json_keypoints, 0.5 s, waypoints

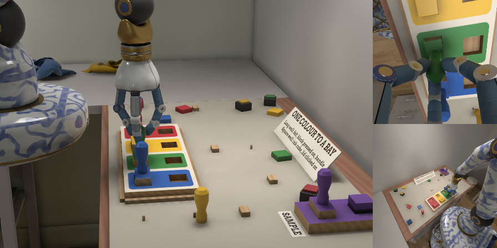R 337 -119 105, 0 0 -100, 78 -63 0, 19, tips 0 -16 146, 16 9 146, -16 9 146. Base. Camera 297 -1231 507, 12 94 -33, 99 -12 0
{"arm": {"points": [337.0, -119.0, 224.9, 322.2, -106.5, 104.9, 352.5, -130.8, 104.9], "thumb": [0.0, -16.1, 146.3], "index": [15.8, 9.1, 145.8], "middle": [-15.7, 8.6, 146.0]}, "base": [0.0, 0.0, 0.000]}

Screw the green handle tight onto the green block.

{"arm": {"points": [339.4, -118.2, 221.6, 341.5, -105.4, 101.7, 336.9, -129.1, 101.5], "thumb": [0.0, -5.7, 141.7], "index": [2.4, 1.5, 138.7], "middle": [-1.2, 1.0, 138.2]}}
